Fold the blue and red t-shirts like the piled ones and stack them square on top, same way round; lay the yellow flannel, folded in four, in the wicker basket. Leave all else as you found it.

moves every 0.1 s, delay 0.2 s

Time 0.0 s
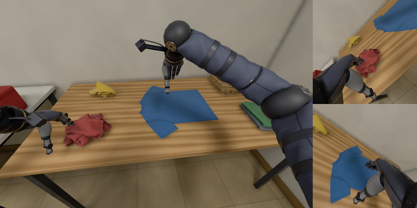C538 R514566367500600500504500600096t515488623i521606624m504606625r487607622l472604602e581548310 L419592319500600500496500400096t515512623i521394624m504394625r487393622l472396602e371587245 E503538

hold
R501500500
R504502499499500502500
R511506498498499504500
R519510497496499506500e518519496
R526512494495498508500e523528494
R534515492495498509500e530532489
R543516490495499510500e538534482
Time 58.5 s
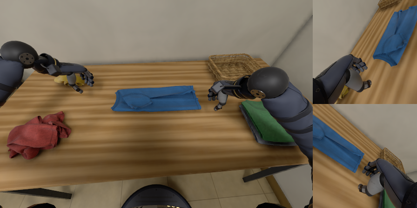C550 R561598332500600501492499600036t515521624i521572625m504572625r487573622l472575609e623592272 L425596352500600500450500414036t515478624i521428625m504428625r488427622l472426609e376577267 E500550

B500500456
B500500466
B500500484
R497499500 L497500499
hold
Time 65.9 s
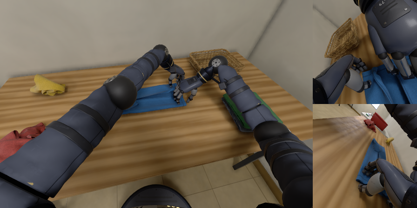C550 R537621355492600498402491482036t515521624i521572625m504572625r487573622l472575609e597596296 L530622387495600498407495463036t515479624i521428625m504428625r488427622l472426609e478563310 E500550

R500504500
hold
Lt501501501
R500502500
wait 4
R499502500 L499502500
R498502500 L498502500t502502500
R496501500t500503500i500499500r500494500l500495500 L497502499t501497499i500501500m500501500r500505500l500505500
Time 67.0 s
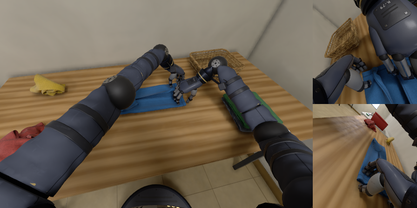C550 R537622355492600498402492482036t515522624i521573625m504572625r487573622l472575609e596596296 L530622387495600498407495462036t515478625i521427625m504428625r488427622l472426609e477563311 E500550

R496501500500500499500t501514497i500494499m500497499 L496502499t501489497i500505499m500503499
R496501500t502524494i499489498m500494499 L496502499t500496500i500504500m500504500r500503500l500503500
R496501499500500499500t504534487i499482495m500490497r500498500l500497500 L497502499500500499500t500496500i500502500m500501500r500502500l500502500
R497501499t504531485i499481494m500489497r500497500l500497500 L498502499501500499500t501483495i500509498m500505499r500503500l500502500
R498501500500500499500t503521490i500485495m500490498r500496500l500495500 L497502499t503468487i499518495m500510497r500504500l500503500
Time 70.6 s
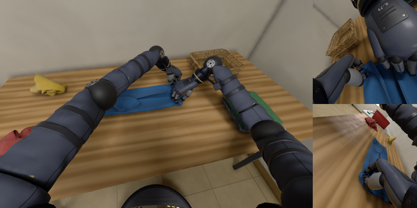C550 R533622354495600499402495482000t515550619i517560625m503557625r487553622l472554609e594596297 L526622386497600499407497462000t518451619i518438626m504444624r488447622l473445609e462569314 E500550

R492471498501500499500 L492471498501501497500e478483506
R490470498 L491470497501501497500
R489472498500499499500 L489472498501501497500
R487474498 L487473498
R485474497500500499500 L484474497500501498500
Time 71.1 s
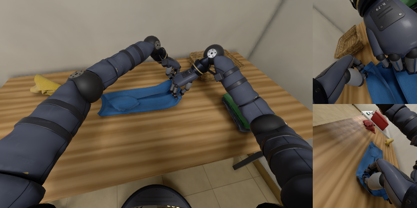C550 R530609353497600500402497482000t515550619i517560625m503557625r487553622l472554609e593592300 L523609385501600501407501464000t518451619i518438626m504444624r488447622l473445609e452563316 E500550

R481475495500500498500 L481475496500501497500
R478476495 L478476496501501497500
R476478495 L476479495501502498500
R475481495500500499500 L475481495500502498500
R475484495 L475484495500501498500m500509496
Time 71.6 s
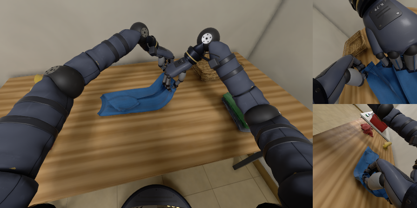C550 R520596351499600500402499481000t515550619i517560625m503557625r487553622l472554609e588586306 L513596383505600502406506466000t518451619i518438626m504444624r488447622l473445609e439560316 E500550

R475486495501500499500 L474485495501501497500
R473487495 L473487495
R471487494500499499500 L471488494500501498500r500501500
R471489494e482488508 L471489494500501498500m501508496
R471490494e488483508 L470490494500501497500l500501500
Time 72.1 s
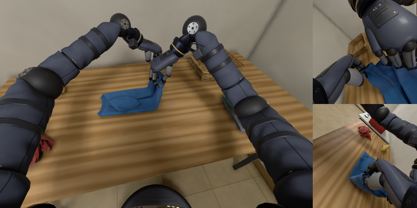C550 R506587349501600500402501481000t515550619i517560626m503557625r487553622l472554609e578581311 L499587381509599504406510468000t518451619i518438626m504446624r488447622l473445609e425559313 E500550

R470492494501500499500e492478508 L470492494500502498500
R470494494e488481507 L470494494500501498500
R470496494e483488505 L470496494501501498500
R470499494500500500500 L469499494501501498500
R470501494500500499500 L469501494500501498500
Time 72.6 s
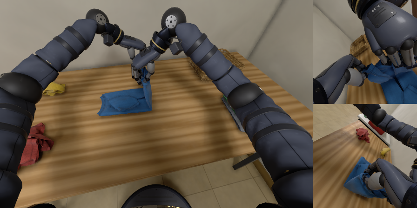C550 R490583345503600501402503481000t515550619i517560626m503557625r487553622l472554609e571572315 L483583377514599505406515470000t518451619i518438626m504446624r488448622l472446609e412560308 E500550

R470502494 L470501495500501497500
R470503494500499499500 L470503495500501497500
R472505494 L471505494500502498500
R477504495501500500500 L477505495
R484503497 L484504496501501499500
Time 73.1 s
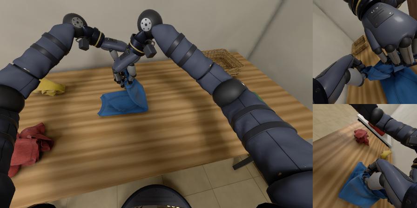C550 R474584342505600500402505480000t515550619i517560626m503557625r487553622l472554609e558569316 L467584374519598505406519472000t518451619i518438626m504446624r488448622l473446609e401563302 E500550

R493502498 L493501498
R498501499500500500500 L498500500500500500500
hold
hold
hold
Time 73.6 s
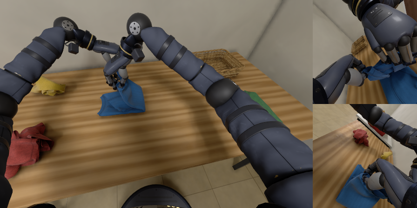C550 R468586341505600501402505480000t515550619i517560626m503557625r487553622l472554609e552569316 L461585373520598506406521473000t518451619i518438626m504446624r488448622l473446609e397565298 E500550

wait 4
R494502498e499493501 L494502498e494499496
R487504497500500499500e496488502 L487505497500500499500e491500492
R481507496e490486502 L479508495500501498500
R476509495e486490500 L476511494500501498500
R476512495500500499500e486490499 L475512495500501498500
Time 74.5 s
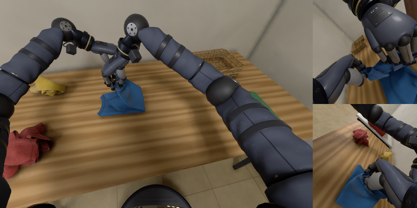C550 R465586340505600501402505480000t515550619i517560626m503557625r487553622l472554609e551566316 L458586372520598506406521473000t518451619i518438626m504446624r488448622l473446609e395565297 E500550

R478513495e485491499 L477513495501501498500
R480514496500499499500e486492498 L480515496501501498500
R482515496e488492498 L482516496500501498500t502475485
R484516496e488493499 L484516496500501498500
R486517497501500500500e491496498 L485517497500501498500
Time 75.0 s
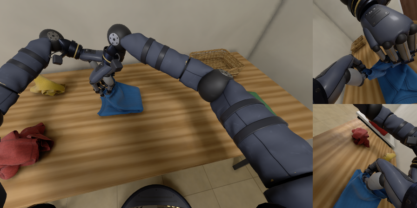C550 R454593338507600501402507479000t515550619i517560626m503557625r487553622l472554609e544561316 L446593370524597507406525475000t518451619i518438626m504446624r488448622l473446609e389568290 E500550

R487518497501500499500e491497497 L487519497500501497500
R489519498e490496498 L488520498501501498500
R490522498e489503498 L490523498501501498500
R491523498500500499500 L491523498500501498500
R493525498 L492525498500501498500i501527489
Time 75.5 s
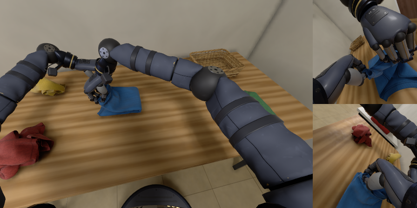C550 R446602336509600502403509479000t515550619i517560626m503557625r487553622l472554609e538558315 L439603368529596507407529477000t518450619i518437626m504446624r488448622l473446609e387573286 E500550

R494525498 L494525499501501498500
R496521499 L496521499501501498500
R498515499501499499500 L498514499t500476485m500506497r500501500
R499507500 L499507499t500476485l500501500
R500502500500500500500 L500502500
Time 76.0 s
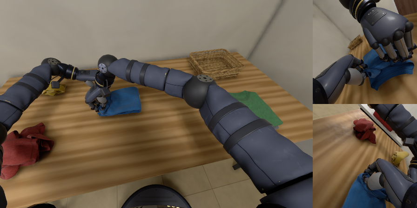C550 R442615335510599502403510479000t515550619i517560626m503557625r487553622l472554609e533564313 L435615367533594507408533479000t520449619i525438626m504449622r488448622l473446609e387579285 E500550

Lt500476485
Li494527488
Lr500501500
Rt505524486
Rt504515492i502481493m502493497r500502500l500502500 Lt499485492i495522492m501500500r500498500l500498500
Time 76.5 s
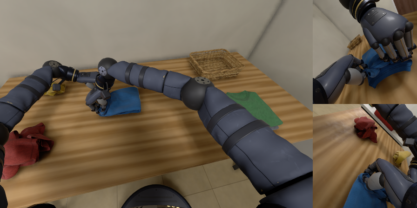C550 R442617335510599502403511479000t515550619i517560626m503557625r487553622l472554609e533565312 L435617367533594507408533479000t520448619i525438627m504451622r488449622l472447609e388580285 E500550

Rt501498501i503492497m502499499r500506500l500506500 L500499500500500499500t496503501i496511496m500493502r500493500l500494500
Rt500485505i503499499m501503500r500508500l500507500 Lt495517505i497503499m500489504r500490500l500491500
Rt499482505i502500499l500507500 Lt495519505m500488503l500492500
Rt499483505m500503501 Lt495520505i498503499m500490503
Rt500492502 Lt498509502m500496501
Rt500499500 Lt500501500i500499500m499500500
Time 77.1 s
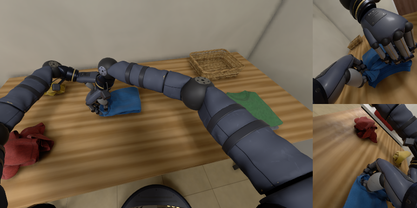C550 R442617335510599502403511479009t515536624i521559625m504560625r487560622l472562609e533565312 L435617367534594507408534480009t515464624i521440626m504440625r488440622l472438609e388580285 E500550

Rt500498499i500504500m500503499r500504500l500503500 Lt501501500i500496500m500498500r500496500l500496500
R499499499500500501500t500497499i499505500m500505499r500505500l500505500 L500500500500500501500t501502500i500494500m500497500r500495500l500495500
R498498499500500502500t500497500m500503500r500504500l500504500 L498499499500500502500t500502500i500496500r500496500l500497500
R494498499499501505500t500496500i500504500m500504500r500504500l500504500 L494498499499500505500t500503500i500496500m500496500r500496500l500496500
R490498498498502508500t500495500i500504500m500504500r500504500l500504500 L490497498498501508500m500498500l500498500
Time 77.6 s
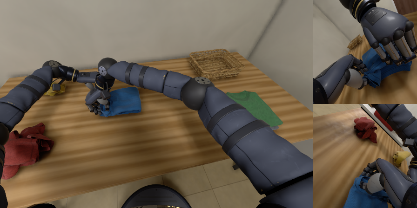C550 R442617335509600502403510479020t515530624i521564625m504564625r487565622l472567609e533565312 L435617367533594507408533479020t515471625i521436625m504436626r488435622l472433609e388580285 E500550

R489497497498503510500t500496500m500504500 L487496498498501509500t500504500i500496500m500496500r500496500l500496500
R491494497499504509500t500496500i500504500m500504500r500504500l500504500e509504502 L486494498498500509500i500498500m500498500r500498500
R493485495499506508500t500497500m500503500r500503500l500503500e513492505 L485486497498499509500t500505500i500496500m500496500r500496500l500496500
R495477493499508506500t500497500i500503500m500503500r500503500l500503500e514481507 L484479496498498509500t500502500i500498500m500498500r500498500l500498500
R497476493499509504500r500502500e512479506 L486478497499497508500t500503500i500497500m500497500r500497500l500497500
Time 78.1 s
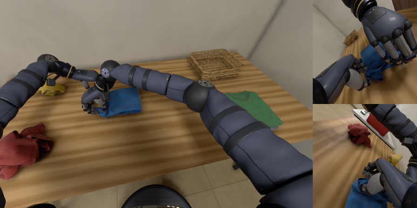C550 R436615334495600500401495484031t515524624i521570625m504570625r487570622l472572609e535568312 L428615366519598504404519479029t515475625i521431626m504431626r487431622l472429609e387576285 E500550

R499479494499510503500e510481505 L489481498499497506500
R502483496499511501500e510484504 L492486499499498504500
R505487498500512500500 L493491499499498503500e497492499
R508489498500512500500 L494492500499498502500
R511489498499512500500 L494491500499498502500
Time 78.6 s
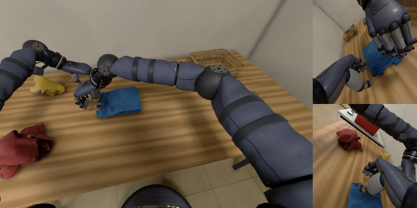C550 R436603331490599500401490503035t515522624i521572625m504572625r487573622l472574609e542558316 L421605365508600502404508475035t515478625i521428626m504428626r487427622l472426609e384569284 E500550

R514491498499512500500 L495493499499498502500
R517491499499512500500 L495494500500498502500
R520492499499513499500 L495495500500498502500
R523492499499514499500 L496494500499497502500
R526492499499515499500 L496494499
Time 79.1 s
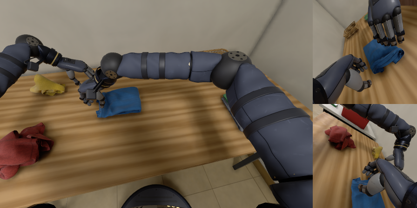C550 R443598330490599501404490525035t515522624i521572625m504572625r487573622l472574609e550550317 L418602365504600501404504471036t515478625i521428626m504428626r487427622l472426609e383566284 E500550

R530493499499515498500 L497495499500498501500
R533494500499515498500 L497496500500498501500
R535494500499516498500 L497497500500498501500
R538495501498517497500 L497497500500498501500
R540497501498517497500e527488495 L498497500500498501500
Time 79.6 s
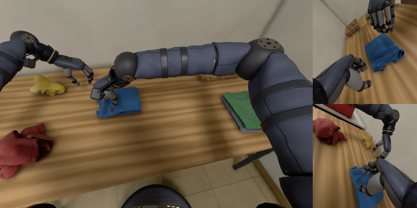C550 R458594330492600502414492551035t515522624i521572625m504572625r487573622l472574609e562542317 L416599364502600500406502467036t515478625i521428626m504428626r487427622l472426609e382565283 E500550

R543498501498517497500e528487493 L499498500500498500500
R544498501498517496500 L500499500500498500500
R537499501498514496500 L500499500500498500500
R527499501499510497500
R514500500
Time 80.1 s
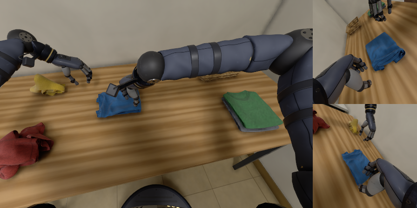C550 R481593331498600501434498576035t515522624i521572625m504572625r487573622l472574609e578536314 L415598364501600500407501463036t515478625i521428626m504428626r487427622l472426609e381564282 E500550

R504500500
hold
hold
R500500500500504500500 L504500500
R500500500500509500500t500499500i500501500m500501500l500501500 L508500502500501500500i500499500l500499500
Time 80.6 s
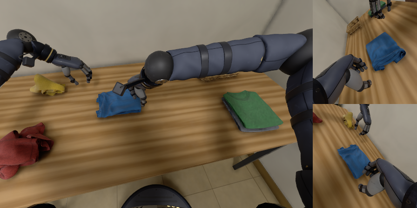C550 R486593331500600500439500579035t515522624i521572625m504572625r487573622l472574609e582535313 L415598365501600500407501462036t515478625i521428626m504428626r487427622l472426609e381564282 E500550

R499500500500513500500 L513500503500502500500
R500500501500516500500r500501500 L515500504500502501500t500501500m500499500r500499500
R500500501500517500500e486494502 L516500504499503501500
R500501501500516501500 L517500504499503500500
R499501502500516501500 L518500504500503500500
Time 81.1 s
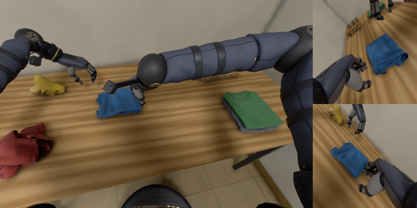C550 R486593331500600500457500590037t514521624i521573625m504573625r487573622l472575609e578534313 L420598366500600500406500465037t515479625i521427626m504427626r487427622l472425610e383564284 E500550

R499502502500516500500 L518500504500503500500
R499502502500516500500 L518500504499503500500
R499502503499516501500t501499500i500501500m500501500l500501500e485496501 L518501503499503500500t500501500i500499500l500499500
R499502503499516501500 L518501503500503501500
R499502503500516501500 L518501504500503501500
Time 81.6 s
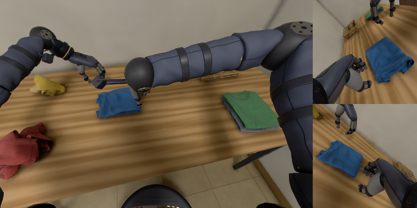C550 R486594333498600500486500599037t514521624i521573625m504573625r487574622l472575609e571533315 L430598368500600498404500470037t515479625i521427626m504427626r487426622l472425610e388565290 E500550

R499503503500516501500 L518501504499503500500e509497508
R499503503500515501500t500499500r500501500 L518501503499503500500m500499500r500499500
R499503504500515501500 L518500503499503501500
R499504504499515501500 L519501503499503501500
R499504504499515501500 L519502503499504501500
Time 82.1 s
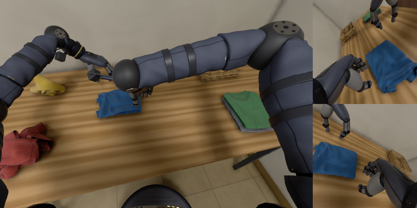C550 R485595334496600500516500599039t515520624i521574625m504574625r487574622l472576609e563533315 L440599370499600497403498476039t515480625i521426626m504426626r487426622l472424610e393564295 E500550

R499504504500514502500 L518502503499504501500
R498504504500514502500 L519501503499503501500
R498504504499515502500l501501500 L520501503499503501500t500501500l500499500
R499504505499515502500 L519502503499504501500
R499505505500514502500 L519502502499504501500
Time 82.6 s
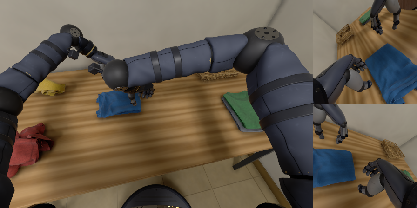C550 R484598337493600500542503591039t515520624i521574625m504574625r487575622l472576609e557536316 L450600372497600495402496482039t515480625i521426626m504426626r487426622l472424610e399564300 E500550

R499506505500514501500 L519502502499504501500
R498506505499514502500 L519503502499504501500
R498506505499514502500e492518502 L519503502499504501500
R498507505499514502500 L520504502498504502500
R498510506499515503500 L523507503498504503500
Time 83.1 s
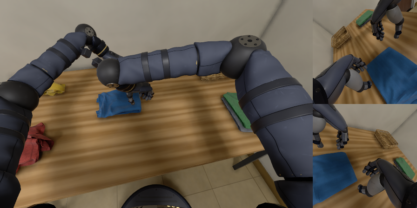C550 R483600340489599501565506576039t515520624i521574625m504574625r487575622l473577609e552540316 L460601373494600493401494490040t514480625i521426626m504426626r487426622l472423610e408564306 E500550

R498513508499517505500 L525512503498505504500
R498517508499517506500 L524517502498505505500
R498520508499515506500 L522520502498505505500
R499520505500510504500 L515521501499503504500
R499519502500505502500 L507520500500501502500
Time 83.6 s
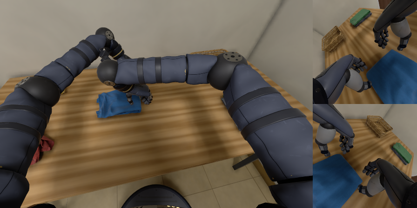C550 R481608343482598503583513554039t515520624i521574625m504574625r487575622l473577609e547550317 L472608374487599490401487499040t515481625i521426626m504426626r487426622l472423610e420565311 E500550

R499518500 L501518499
R499517500 L500516500
R500513500 L500513500e500502501
R501509500 L500509500e500502501
L500504500e499501500
